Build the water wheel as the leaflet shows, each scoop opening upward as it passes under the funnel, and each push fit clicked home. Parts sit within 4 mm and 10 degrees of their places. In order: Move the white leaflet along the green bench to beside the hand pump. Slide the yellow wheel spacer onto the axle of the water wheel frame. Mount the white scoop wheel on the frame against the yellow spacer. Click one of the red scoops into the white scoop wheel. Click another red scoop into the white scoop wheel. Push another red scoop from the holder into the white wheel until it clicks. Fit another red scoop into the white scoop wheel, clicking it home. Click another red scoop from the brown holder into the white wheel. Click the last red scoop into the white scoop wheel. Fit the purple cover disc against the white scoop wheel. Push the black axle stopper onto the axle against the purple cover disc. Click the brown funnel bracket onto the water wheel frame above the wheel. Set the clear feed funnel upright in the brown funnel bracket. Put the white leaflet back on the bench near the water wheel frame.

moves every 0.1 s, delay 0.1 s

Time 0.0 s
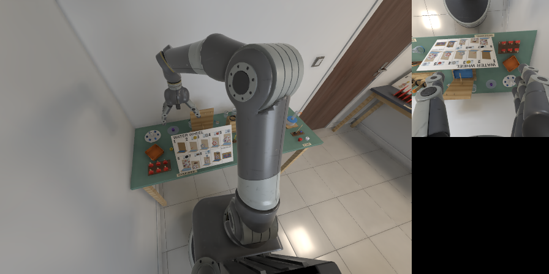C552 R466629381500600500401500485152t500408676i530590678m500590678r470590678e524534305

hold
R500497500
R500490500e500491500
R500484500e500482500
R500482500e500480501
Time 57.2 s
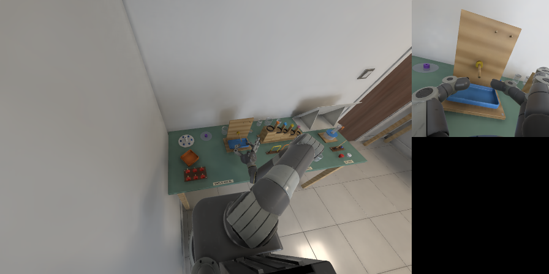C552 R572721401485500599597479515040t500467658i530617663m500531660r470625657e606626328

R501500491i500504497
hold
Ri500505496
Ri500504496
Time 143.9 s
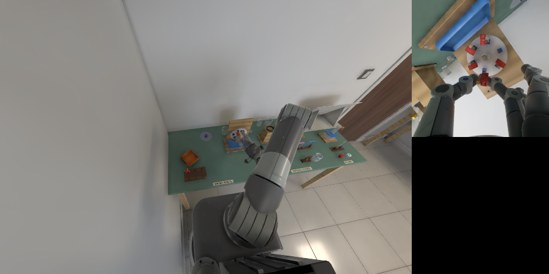C552 R579712405485524596423436504003t500485674i530595676m500511676r470595676e584597343

hold
R499501501
hold
hold
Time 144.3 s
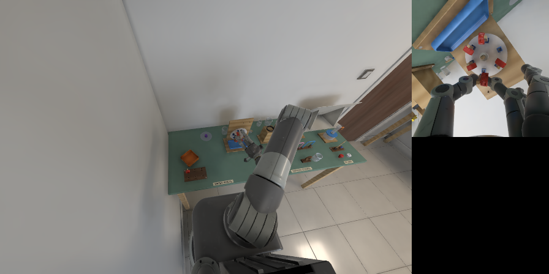C552 R579713406485524596423436504003t500485674i530595676m500511676r470595676e584597343

hold
R498499510501499501500
R496499519
R496500522500499501500
R496500519
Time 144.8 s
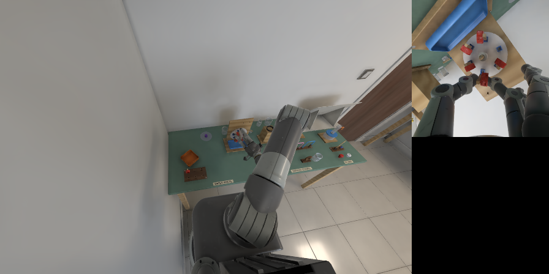C552 R577712411484523596424435503003t500485674i530595676m500511676r470595676e582598345

R497500515500500501500
R498499512
R498500510
R498500509t500524488m500470484
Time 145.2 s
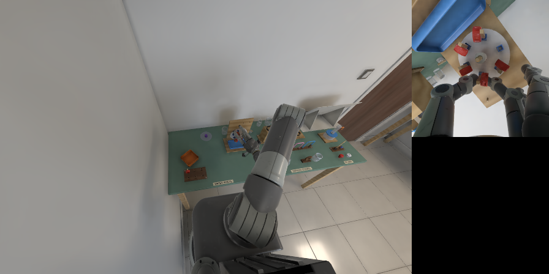C552 R576712417483522596425434502003t500485674i530595676m500511676r470595676e580598346

R498500508
R498500508
R498500508
R498500508
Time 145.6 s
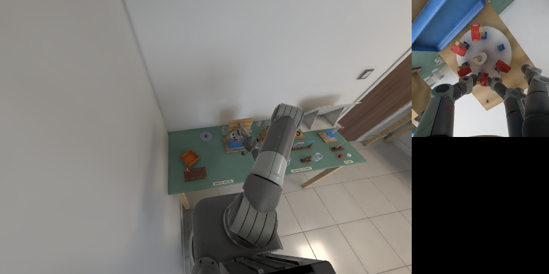C552 R576712420483523596425434503003t500485674i530595676m500511676r470595676e579599347

R498500508
R498500507
R498500503
R499500498
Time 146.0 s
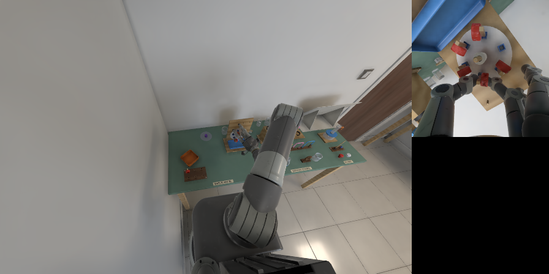C552 R576712420483523596425434503003t500485674i530595676m500511676r470595676e579599347

R500500497
R500500497
hold
R501500499
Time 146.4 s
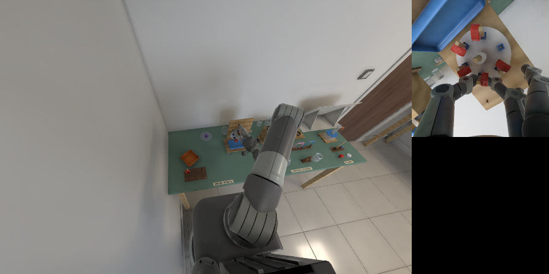C552 R576712419483522596425434502003t500485674i530595676m500511676r470595676e580598346

hold
R500500499
hold
hold
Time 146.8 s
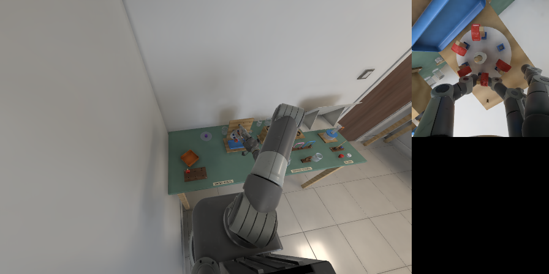C552 R576712418483523596425434502003t500485674i530595676m500511676r470595676e580598346

R499500502
R499500503t500518491m500476489
R499500502t500506498m500491497
R499500501t500499500m500501500
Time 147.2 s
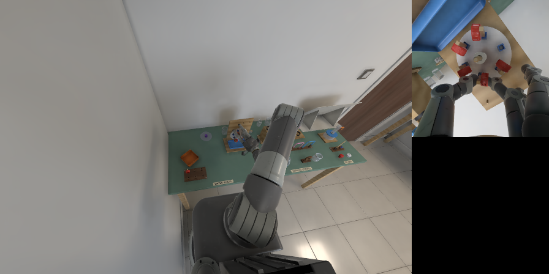C552 R576712419483522596425434502003t500485674i530595676m500511676r470595676e580598346

Rt500498500m500502500
Rt500497500m500503500
Rt500496499m500504500
Rt500492500i500514493m500511501r500514492
Rt500493501i500520489m500513502r500517491
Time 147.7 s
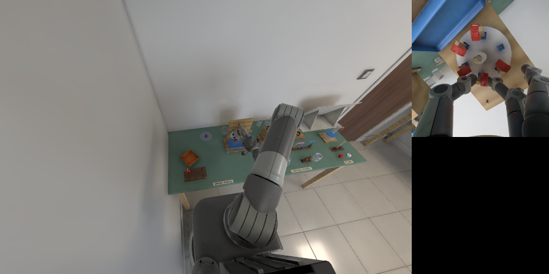C552 R576712419483523596425434502010t500480674i530596676m500514675r470595676e579598346

Ri500520488m500514503r500517490
Rt500495502i500515489m500513504r500515489
R500500500t500490502i500510492m500517504r500513490
R501499496t500489502i500507494m500518504r500510492
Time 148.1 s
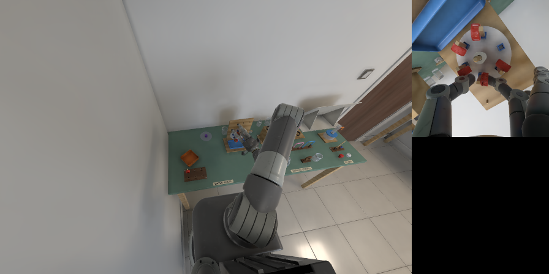C552 R576712419483522596425434502022t500476675i530619662m500521676r470617663e579598346

R504497491t500492501m500511502
R510493481t500498499i500502498m500498499
R514490474t500503499m500492498r500501499
R513490473499499498500i500501499m500492499e506488492
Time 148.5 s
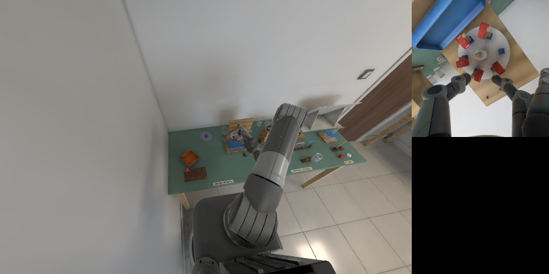C552 R578711415484523596425434503045t500467676i530624658m500535679r470624658e582596344

R507490476497497494500t500501500m500498500
R486490482493493487500t500508498i500498502m500490497r500497502
R466490488489490480500t500502500i500501500m500498500r500501500
R448491493486487476500t500508498i500497502m500488497r500498502e443453504
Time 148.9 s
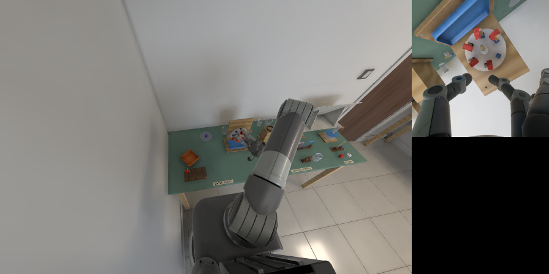C552 R577706403481532593416446501029t500472675i530624658m500525677r470623658e572584345

R438494496486485475500t500498501i500501499m500503501r500502498e449451494
R439497495487485477500t500498501r500501499e445459493
R443498494488485480500
R443499493489484481500i500505496
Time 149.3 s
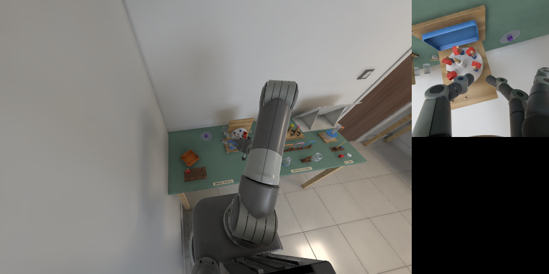C552 R552704401478556580403478489029t500473676i530622660m500525677r470624657e548566342

R443501491489483480500
R444502489490482480500i500502498
R443503486490481480500
R442505484490479480500
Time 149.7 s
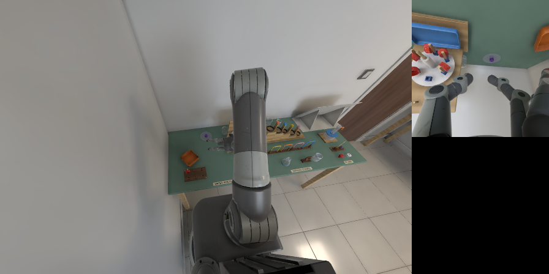C552 R531705396478572566405500468031t500472676i530625657m500527678r470624657e527559338

R442506481491478479500
R442507478491477479500
R443509473491476479500
R444511470492475479500
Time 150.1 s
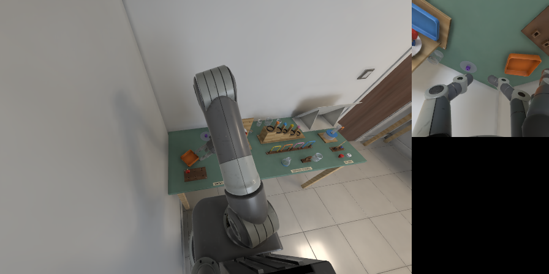C552 R503709386484587546429523433032t500472676i530625657m500527678r470624657e497555324

R446513467493474479500
R448516463493473480500
R452518460493474480500
R458520459493475481500
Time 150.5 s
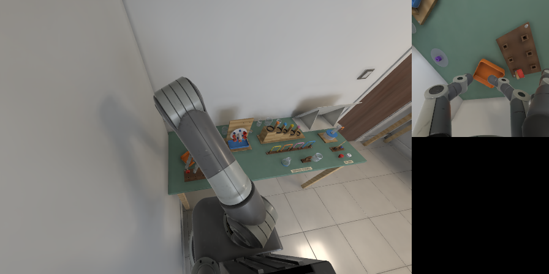C552 R483714372495594534465530411032t500472676i530625657m500527678r470624657e482557314

R466520463494476483500
R475520470494480486500
R485517480495485490500
R492513489496490494500
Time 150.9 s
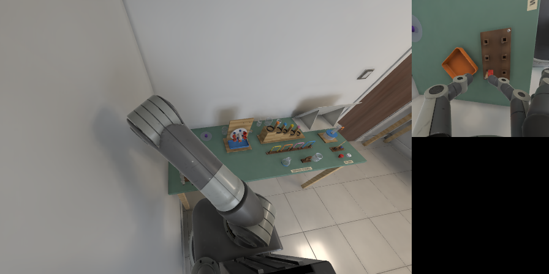C552 R469723356509596526506526404032t500472676i530625657m500527678r470624657e469563306

R497508495497494497500
R499504499499497498500
hold
R500501500
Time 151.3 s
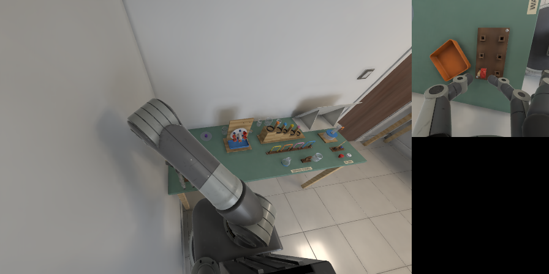C552 R466727353514596524519521404032t500472676i530625657m500527678r470624657e467567307

hold
hold
hold
R499509500
R498519501501500500500
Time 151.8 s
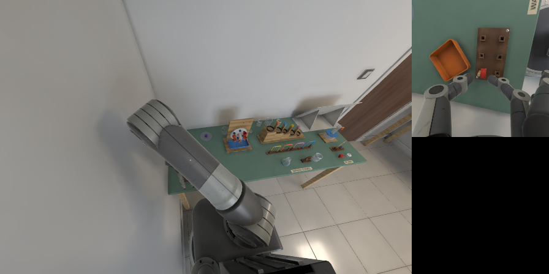C552 R466727353514596524519521404032t500472676i530625657m500527678r470624657e466568308

R498523502
R498522502
R500516501
R501510501
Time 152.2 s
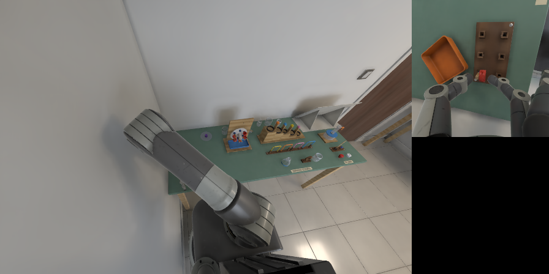C552 R466737354514596524519522404032t500472676i530625657m500527678r470624657e460577308

R500505501
R500503500t500504500m500497500
R500501500t500505500m500496500
R500500501t500505500
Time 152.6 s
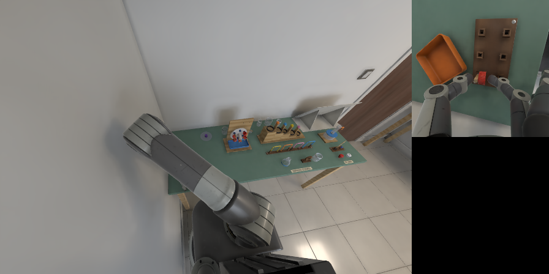C552 R466739354514596525519522404029t500473676i530625657m500525678r470624657e459579308

Rt500505500m500496500
R500500501t500505500m500496500
R500499502t500505500m500496500
R500499502t500499500m500496500
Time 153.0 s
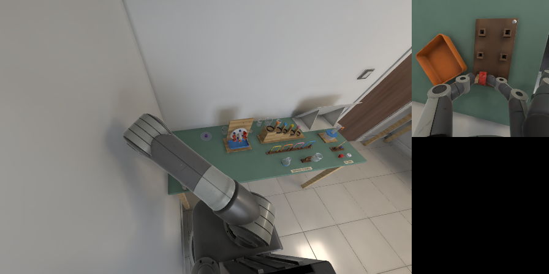C552 R465739355514596525519522404020t500478676i530625657m500521678r470624657e459579308

Rt500499500m500496501
R500500501m500496501
Rm500495500
Rm500494500
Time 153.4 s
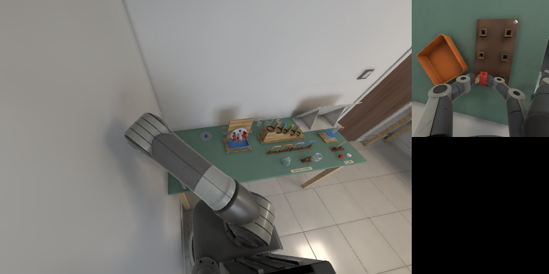C552 R465739355514596525519522404015t500478676i530625657m500517679r470624657e460579309

Rm500494500
Rm500494500
Rt500502500m500498499
Rt500512496i500496503m500485493r500497503
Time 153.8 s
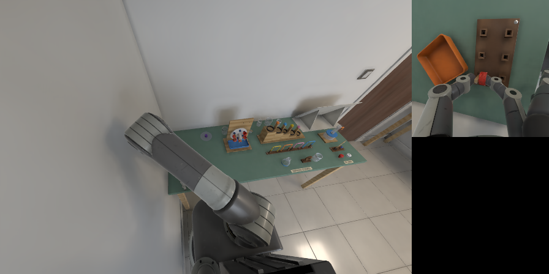C552 R465739355514596525519522404010t500478676i530625657m500511679r470624657e460579309

Rt500521491i500493506m500472484r500494505
Rt500526487i500493506m500465477r500493506
R500498500i500492506m500466479r500492506
R500493500t500525488i500492506m500466479r500492506
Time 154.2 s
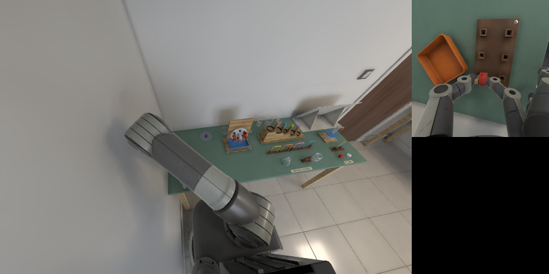C552 R465739355514596525519522404003t500482675i530618662m500508676r470619662e460578309

R500487499i500492506r500492506
R500482499i500492505r500492505
R501478499i500492505m500466480r500492505
R501475501500501501500i500492505r500492505
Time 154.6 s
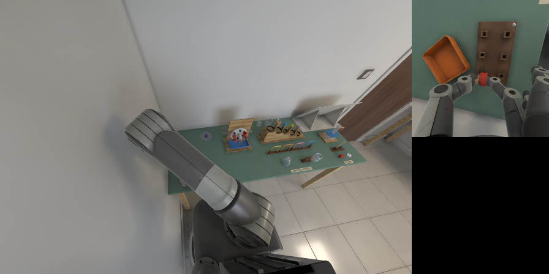C552 R465733355514596525519522404002t500482675i530608669m500508676r470609669e464571308

R504474505501502503500i500492505r500492505
R512478518503504507500i500493504r500492504
R522483531505507510500
R534488539505509513500r500496502
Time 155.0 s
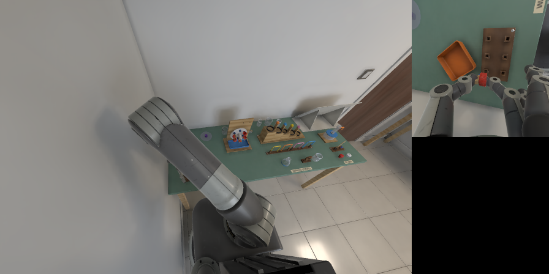C552 R469723361507596528512527404002t500483675i530599675m500507676r470599674e471563308

R544491540505511515500r500496501e520497523
R552492537506512517500e525500529
R556493532506513518500
R557494526506515518500
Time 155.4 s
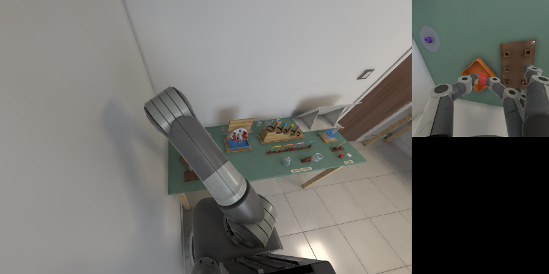C552 R488719377491593535489534407001t500483675i530598675m500507676r470594676e482563320

R558494521506516518500e541505536
R558495516506516518500e544507535
R557495513506517517500
R558495510507519517500
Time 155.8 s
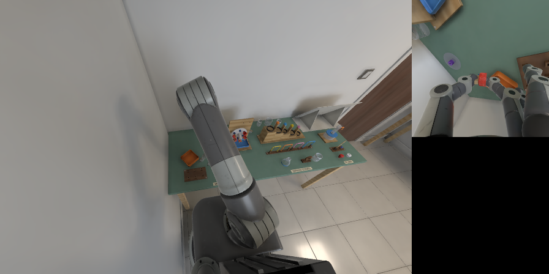C552 R512716386477585547457535416001t500483675i530598675m500507676r470594676e501565335

R558495509508520518500
R558496506509521518500
R557496505511522518500i500499500m500468481
R555496505514523517500
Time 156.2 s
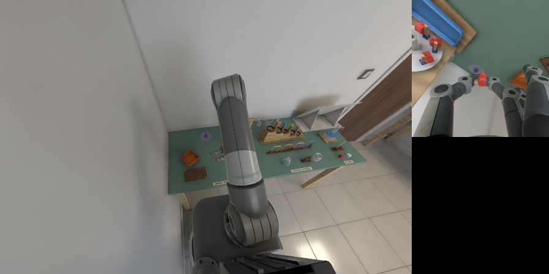C552 R537713390474572565426528439000t500483675i530598675m500506676r470594676e529571346

R552496505516523516500
R548497507518522516500i500497501
R544497510520520516500
R536498513521518514500
